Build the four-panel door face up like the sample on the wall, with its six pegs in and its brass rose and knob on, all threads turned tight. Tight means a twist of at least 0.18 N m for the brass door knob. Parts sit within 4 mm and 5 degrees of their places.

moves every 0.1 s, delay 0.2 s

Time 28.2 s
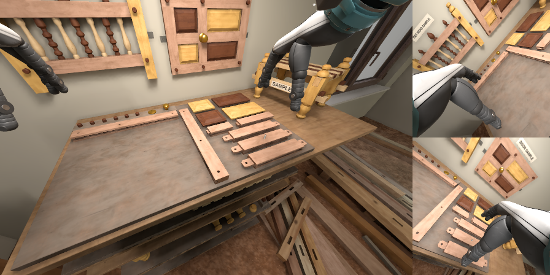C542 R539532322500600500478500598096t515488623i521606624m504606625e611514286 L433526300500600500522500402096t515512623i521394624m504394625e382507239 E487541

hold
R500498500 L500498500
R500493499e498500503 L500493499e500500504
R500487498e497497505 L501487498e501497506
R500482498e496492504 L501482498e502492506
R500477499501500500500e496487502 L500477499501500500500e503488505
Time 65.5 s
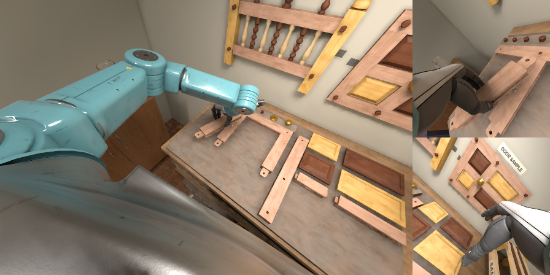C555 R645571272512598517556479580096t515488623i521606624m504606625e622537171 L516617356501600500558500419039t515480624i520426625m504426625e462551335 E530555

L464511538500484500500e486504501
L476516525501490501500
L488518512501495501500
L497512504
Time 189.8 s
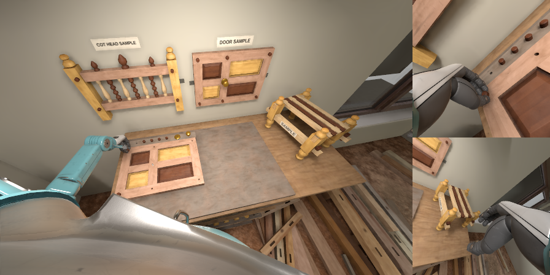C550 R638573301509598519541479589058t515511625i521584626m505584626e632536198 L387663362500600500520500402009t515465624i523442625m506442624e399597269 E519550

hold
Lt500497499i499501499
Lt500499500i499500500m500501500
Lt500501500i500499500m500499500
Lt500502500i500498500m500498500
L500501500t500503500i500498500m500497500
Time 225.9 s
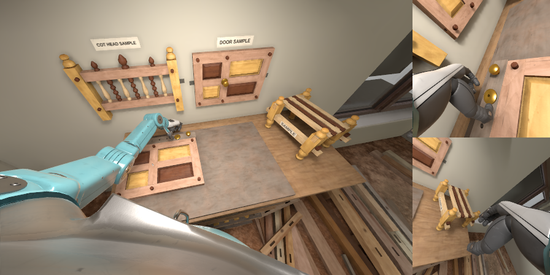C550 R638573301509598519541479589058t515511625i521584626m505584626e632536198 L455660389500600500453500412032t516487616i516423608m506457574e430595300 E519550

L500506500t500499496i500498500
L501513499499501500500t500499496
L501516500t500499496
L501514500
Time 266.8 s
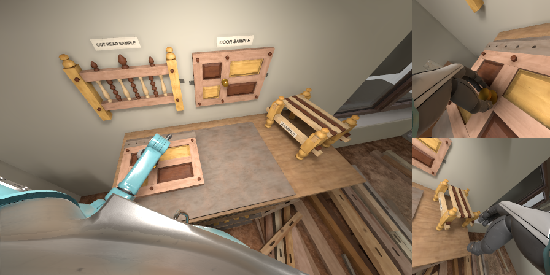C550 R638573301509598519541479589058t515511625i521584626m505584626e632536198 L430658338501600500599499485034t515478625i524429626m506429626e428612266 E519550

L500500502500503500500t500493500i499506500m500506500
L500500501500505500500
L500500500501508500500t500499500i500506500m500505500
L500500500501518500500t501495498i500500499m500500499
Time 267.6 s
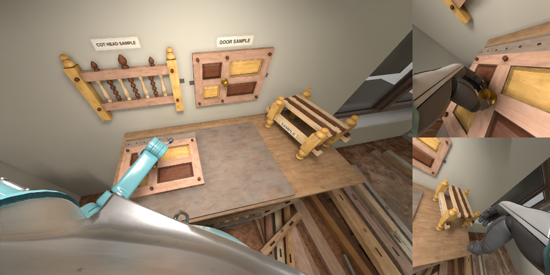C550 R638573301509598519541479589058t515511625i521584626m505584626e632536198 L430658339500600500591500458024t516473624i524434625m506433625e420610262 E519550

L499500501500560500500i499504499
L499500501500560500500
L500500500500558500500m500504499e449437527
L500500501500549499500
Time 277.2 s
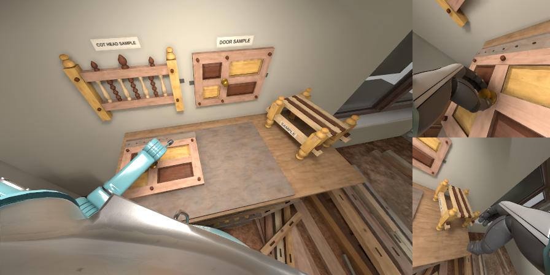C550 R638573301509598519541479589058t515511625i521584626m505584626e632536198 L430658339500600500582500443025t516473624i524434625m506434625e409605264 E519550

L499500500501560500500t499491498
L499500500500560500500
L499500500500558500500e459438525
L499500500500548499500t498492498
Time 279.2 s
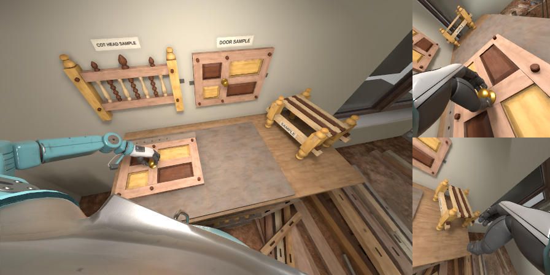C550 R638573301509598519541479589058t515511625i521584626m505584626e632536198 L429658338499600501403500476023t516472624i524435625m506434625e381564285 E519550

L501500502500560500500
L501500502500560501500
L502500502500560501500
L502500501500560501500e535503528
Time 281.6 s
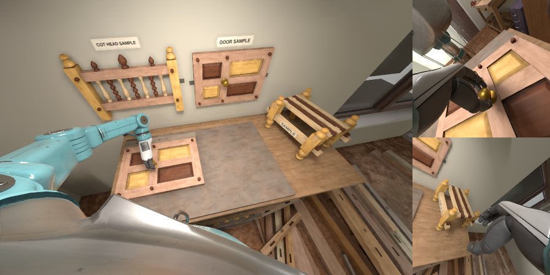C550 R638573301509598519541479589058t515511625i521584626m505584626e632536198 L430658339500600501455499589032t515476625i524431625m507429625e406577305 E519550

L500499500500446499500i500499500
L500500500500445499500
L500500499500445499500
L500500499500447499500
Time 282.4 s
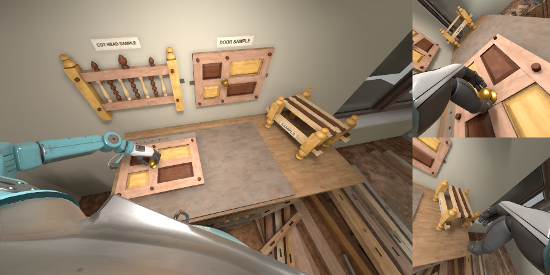C550 R638573301509598519541479589058t515511625i521584626m505584626e632536198 L430658339500600501407500464032t515477625i524430625m507429625e381565284 E519550

L500500500500486500500
L500501499500486500500
L500500500500486500500
L500500500500487500500
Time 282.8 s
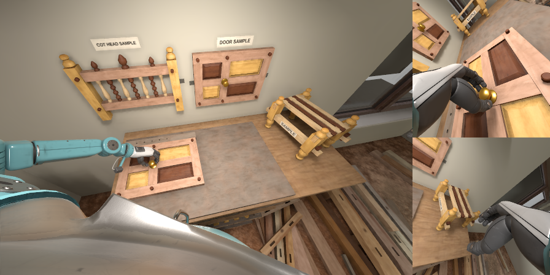C550 R638573301509598519541479589058t515511625i521584626m505584626e632536198 L430658339500600501418500443032t515477625i524430625m507429625e380561284 E519550

L501500499500488500500
L501500499500489499500
L500500500500489499500
L501500500500489500500
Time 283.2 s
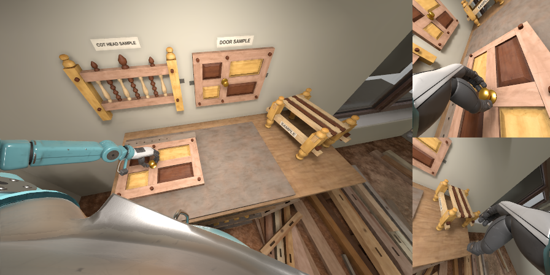C550 R638573301509598519541479589058t515511625i521584626m505584626e632536198 L430658338499600501428500431032t515477625i524430625m507429625e379559284 E519550

L500500500500488500500
L499500501500488500500
L499500501500489500500
L500500500500489500500
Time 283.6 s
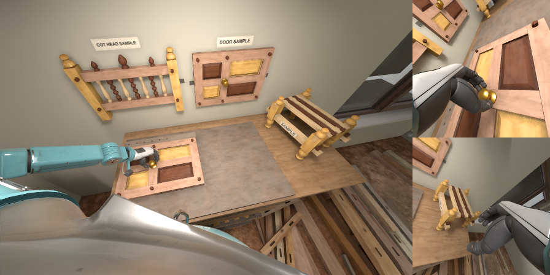C550 R638573301509598519541479589058t515511625i521584626m505584626e632536198 L430658338500600501440500420032t515477625i524430625m507429625e378562280 E519550

L500500500500489500500
L501501500500485500500
L501501500500470500500e506527480
L500500500500454500500
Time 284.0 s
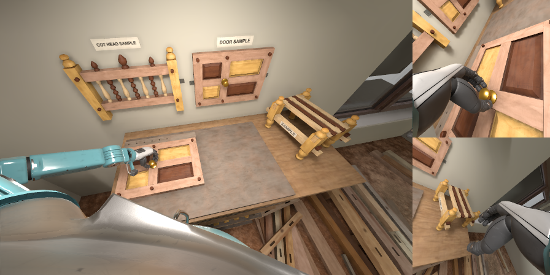C550 R638573301509598519541479589058t515511625i521584626m505584626e632536198 L430658339500600500455500411032t515477625i524430625m507429625e378566276 E519550

L499499501500446500500
L499500500500445500500e537556480
L501500500500445500500
L501500500500445501500
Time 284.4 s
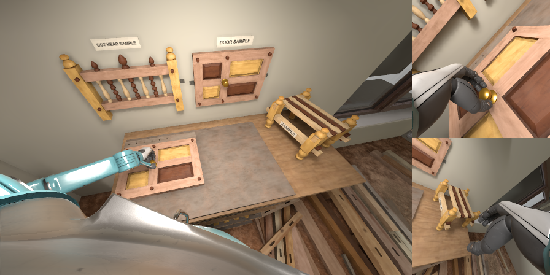C550 R638573301509598519541479589058t515511625i521584626m505584626e632536198 L429658339501600500529500404032t515477625i524430625m507429625e388588264 E519550

L502500500499445501500e556540510
L503500501499447500500
L503500501500455500500
L503500500500467500500
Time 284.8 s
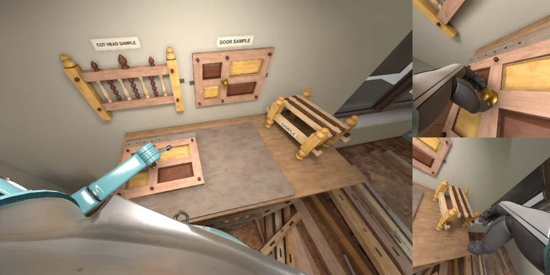C550 R638573301509598519541479589058t515511625i521584626m505584626e632536198 L429658339501600500585500447033t515477625i524430625m507429625e405602264 E519550

L502500500499482500500
hold
hold
Lt500499500m500501500
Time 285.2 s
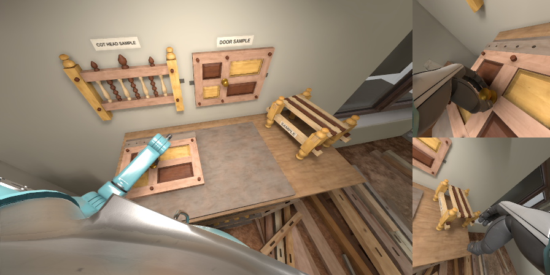C550 R638573301509598519541479589058t515511625i521584626m505584626e632536198 L430658338501600500599499485033t515477625i524430625m507429625e420608270 E519550

L500500501500502500500t500494500i499505500m500505500
L500501501500503500500
L500501501500504500500t500495500m500505500
L500500500500508500500t500498499i500499500m500501499
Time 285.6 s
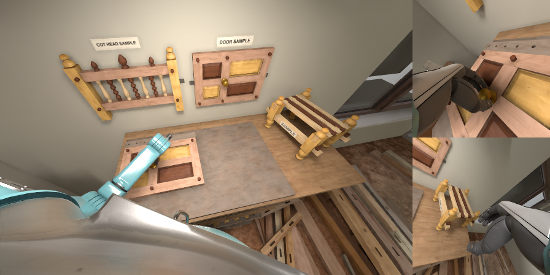C550 R638573301509598519541479589058t515511625i521584626m505584626e632536198 L430658339501600500599499483026t515474625i524433625m507433626e420608270 E519550

L500500500500518500500t500494499i500501500m500502499e480494493
L499500500501529500500t500491497i500503499m500504498
L499500500501543500500t500489497i500504499m500505498
L499500500500554501500e444468486
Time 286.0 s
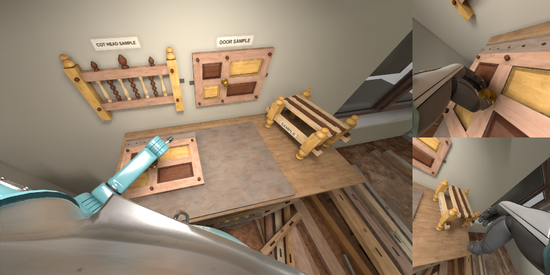C550 R638573301509598519541479589058t515511625i521584626m505584626e632536198 L430658339501600500591500459024t516473625i524434625m507433625e412606267 E519550

L499500500500559501500i499503499m500506498
L499500500500560500500t499490498e443447502
L499500500500560500500
L499500500500558500500
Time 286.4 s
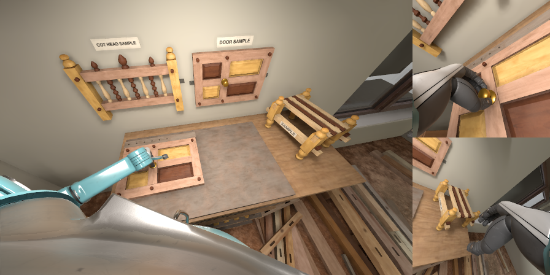C550 R638573301509598519541479589058t515511625i521584626m505584626e632536198 L430658339499600500531500405023t517472624i523435625m507434625e389589264 E519550

L499500500500548499500
L499500501500537499500
L500500501500532500500t497490498
L499500501500529500500
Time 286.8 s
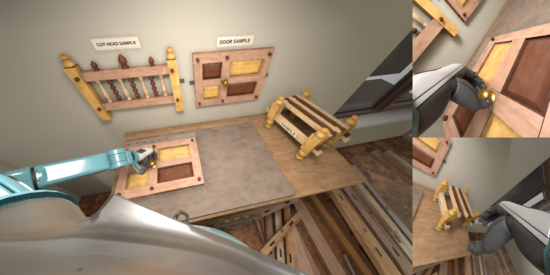C550 R638572301509598519541479589058t515511625i521584626m505584626e632536198 L430658338500600500467500405023t517472624i523435625m507434625e379573271 E519550

L499500501500522499500
L499500501500515499500
L499500501500512500500
L499500502500512500500
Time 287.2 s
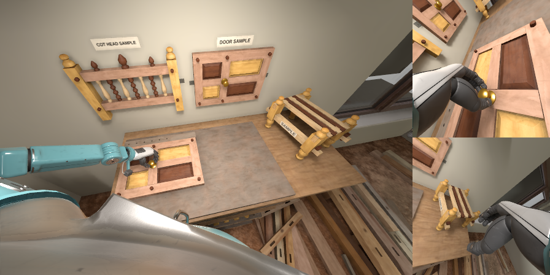C550 R638572301509598519541479589058t515511625i521584626m505584626e632536198 L430658338500600500435500424023t516472625i523435625m507434625e378562281 E519550

L498500502500511500500
L498500502501511501500
L499500502501512501500
L500500502500512500500
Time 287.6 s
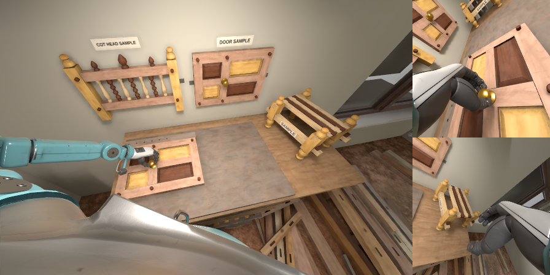C550 R638572301509598519541479589058t515511625i521584626m505584626e632536198 L429658338500600500424500436023t516472625i523435625m507434625e379558286 E519550

L500500503500512499500
L500500502500515500500
L500500502501529500500
L500500503501545500500
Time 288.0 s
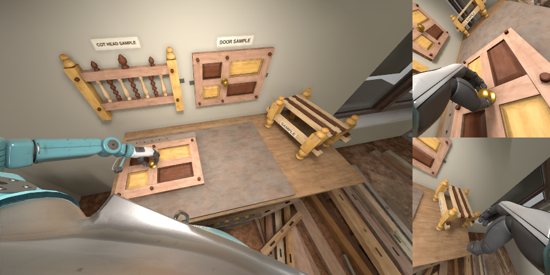C550 R638572301509598519541479589058t515511625i521584626m505584626e632536198 L430658338500600500413500450023t516472625i523434625m507434625e380560285 E519550

L500500503500554500500
L500500503500558500500
L501500502500560500500t496490497i500503500
L501500502500560501500
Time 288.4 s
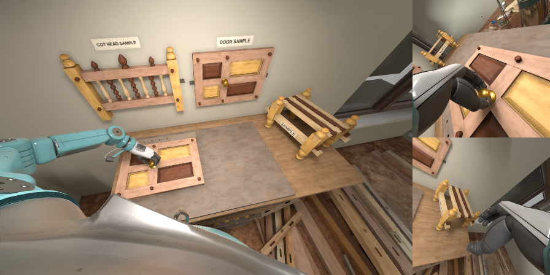C550 R638572301509598519541479589058t515511625i521584626m505584626e632536198 L429658339500600501403500525023t517472625i523434625m507434625e389571292 E519550

L501500502500560501500
L502500502500560501500
L502500501500560501500e531499524
L502500501500560501500
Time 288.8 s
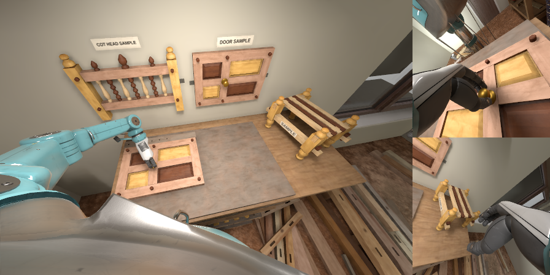C550 R638572301509598519541479589058t515511625i521584626m505584626e632536198 L429658339501600502447499585023t517471624i524434625m507434625e401576301 E519550

L500500500500550501500i500505498m500504499
L498500500500536502500
L497500501500521502500t500492498i499508498m500501500
hold
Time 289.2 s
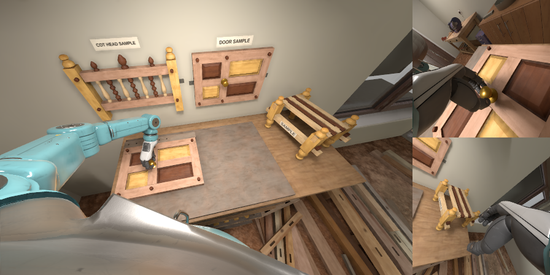C550 R638573301509598519541479589058t515511625i521584626m505584626e632536198 L430658339502600501522499598021t512470624i524432626m506437624e410576308 E519550

L498500501t503492498
L498500501500500500500
hold
hold
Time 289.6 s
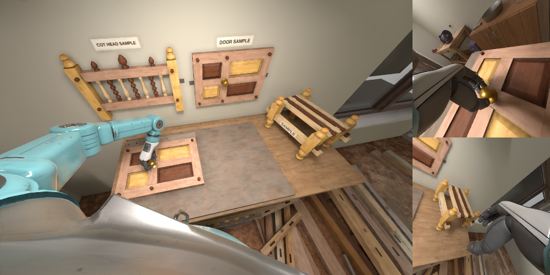C550 R638573301509598519541479589058t515511625i521584626m505584626e632536198 L430658339501600500534499594021t512470624i524432625m506436625e411576309 E519550

L498500501501497501500t503493498i499506498
L498499501501494501500t501497500i500503500m500501500
L497499501500487500500t500501500i500499500m500499500
L498500501500478500500t500501500
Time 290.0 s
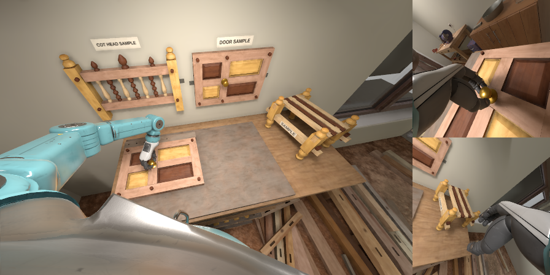C550 R638573301509598519541479589058t515511625i521584626m505584626e632536198 L430658339501600501532499595022t512471624i524432625m506436625e411576309 E519550

L498500501500468500500t501502500i500498500m500498500
L499500500500461500500t501502500i500497500m500498500e490499495
L499500500500462500500t501503500i500496500m500497500
L499500500500467500500i500499500m500498499
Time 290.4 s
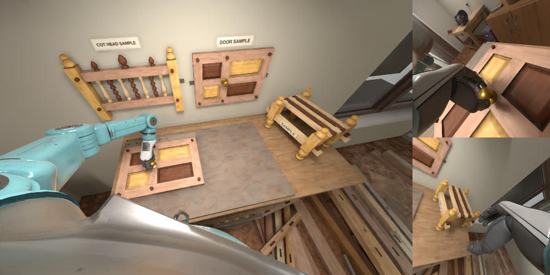C550 R638573301509598519541479589058t515511625i521584626m505584626e632536198 L430658339501600501497499600026t512473624i524431626m506433625e410576308 E519550

L500500500500480500500
Lt501502500m500499500
L501500500500499499500t502501500m500499501
Lt502501500m500499501
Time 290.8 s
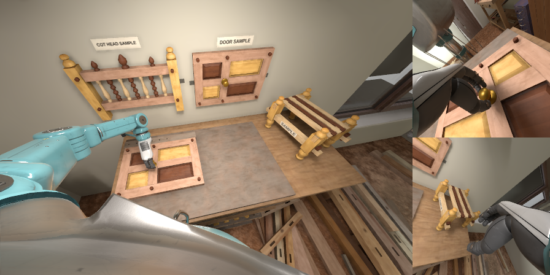C550 R638572301509598519541479589058t515511625i521584626m505584626e632536198 L430658339500600501459499591031t513476624i524429626m506431624e405576305 E519550

L500500500500500500500m500499500
Lt501501500
Lt501498500i499504500m500503500
Lt501496500i499506500m500505500
Li500506500
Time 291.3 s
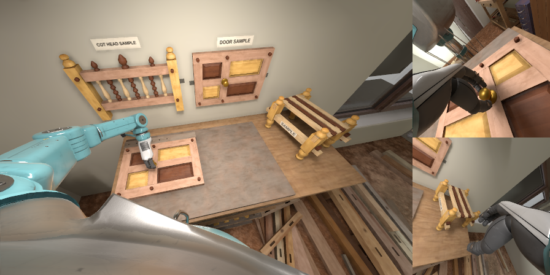C550 R638572301509598519541479589058t515511625i521584626m505584626e632536198 L430658339501600501459499591033t515477624i524429626m506429625e405576305 E519550

Lt500496500i500501500m500505500
Lt500501500m500505500
Lt500496499i499505499m500502499
Lt501486496i499511497m500506497
Lt502480494i499513496m500508496
L499500501500501500500
L499500500500507500500m500508497
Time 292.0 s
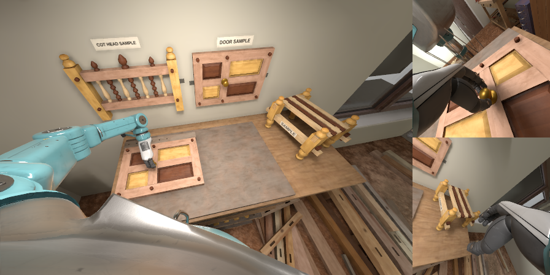C550 R638573301509598519541479589058t515511625i521584626m505584626e632536198 L430658339501600501459499591024t515473624i524434626m506435625e405576305 E519550

L499500500500516500500t502481494i498512496m499509496
L500500500500533500500t502478493i497513496m499510496
L500500500500547501500t501475492i497514496m500511496
L499500500500542501500t499474491i497515495
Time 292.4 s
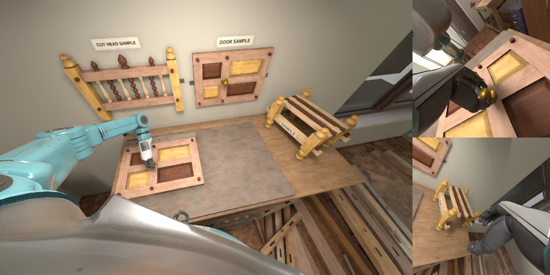C550 R638573301509598519541479589058t515511625i521584626m505584626e632536198 L430658339501600501469499595021t516472624i525435625m506436625e406576306 E519550

L499500500500527500500i498516495
L498501500500513500500t495475491i498517495
hold
Lt493475490
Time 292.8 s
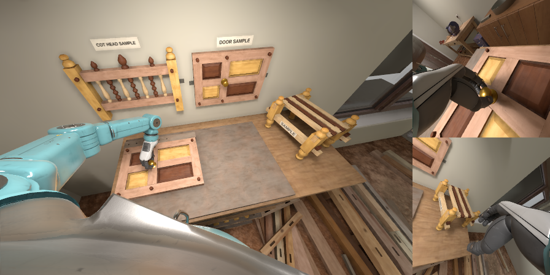C550 R638573301509598519541479589058t515511625i521584626m505584626e632536198 L430658339501600500524499597020t522471624i524434626m506438624e410576309 E519550

hold
L498501501501499501500t496482494i498513496m500506497
L498501501501495501500t498494499i499504499m500502499
L498501501500491500500t500501500i500499500m500499500
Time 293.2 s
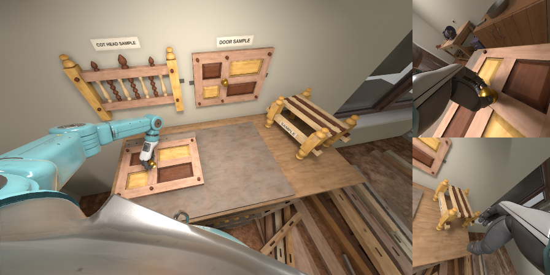C550 R638573301509598519541479589058t515511625i521584626m505584626e632536198 L430658339501600500527500596020t522471624i524434626m506438624e411576309 E519550

L498501500500488500500t500501500i500499500
L498499500500488500500t500502500i500498500m500499500
L498490500500492500500t500502500i500498500m500498500e492492500
L499479500t500505500i500495500m500494500
